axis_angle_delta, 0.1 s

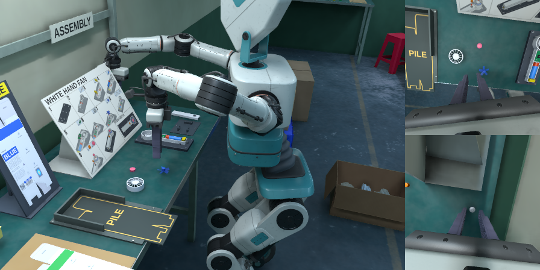R 639 -275 54, 5 6 -100, 97 -25 3, 36. L 380 220 106, 0 0 -100, 0 -100 0, 26. Base. Camera 235 1311 755, 0 -88 -47, -100 -2 4

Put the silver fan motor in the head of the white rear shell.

right position: 0.0 0.0 0.0; rotation: -0.43 -0.89 0.12 0.3
left position: 0.0 0.0 0.0
base: 0.0 0.0 0.0
